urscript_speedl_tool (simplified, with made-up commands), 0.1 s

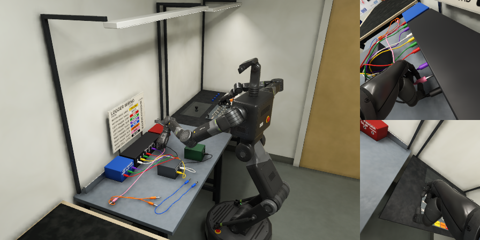R 375 947 2249, 0 100 0, -84 0 54, 16, tips 17 25 106, 17 69 107, 6 44 74, -10 40 66, -22 39 60. L -158 1098 1831, -12 98 18, 40 -12 91, 1, tips 17 -35 105, 19 -57 107, 7 -45 63, -10 -43 56, -22 -42 51. Base. Camera 1947, 0 43 90, 100 1 0

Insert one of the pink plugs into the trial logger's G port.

right: speedl(in_tool([0.000, 0.000, 0.000, 0.00, 0.00, 0.00]), a=5)
right: rq_move(211)
right: set_thumb([0.000, 0.000, 0.000])
right: set_index([0.000, 0.000, 0.000])
right: set_middle([0.000, 0.000, 0.000])
right: set_ring([0.000, 0.000, 0.000])
right: set_little([0.000, 0.000, 0.000])
left: speedl(in_tool([0.032, 0.003, 0.009, 0.00, 0.00, 0.00]), a=5)
left: rq_move(255)
left: set_thumb([0.000, 0.000, 0.000])
left: set_index([0.000, 0.000, 0.000])
left: set_middle([0.000, 0.000, 0.000])
left: set_ring([0.000, 0.000, 0.000])
left: set_little([0.000, 0.000, 0.000])
set_base([0.000, 0.000, 0.00])
